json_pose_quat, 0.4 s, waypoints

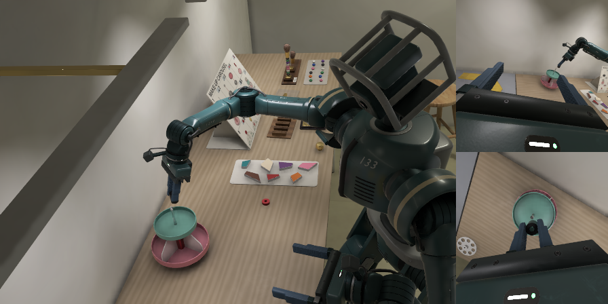R 585 -258 238, 29 7 -95, 21 -98 -1, 22. L 410 262 394, 75 -66 -7, -66 -75 0, 110. Base. Camera 619 872 1171, -16 -79 -59, -95 28 -12
{"right": {"position": [0.585, -0.258, 0.238], "rotation": [0.021, -0.983, -0.105, -0.152], "gripper": 0.022}, "left": {"position": [0.410, 0.262, 0.394], "rotation": [0.242, 0.683, -0.261, 0.638], "gripper": 0.110}, "base": [0.000, 0.000, 0.000]}

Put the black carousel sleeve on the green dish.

{"right": {"position": [0.602, -0.254, 0.226], "rotation": [0.020, -0.982, -0.105, -0.153], "gripper": 0.000}}
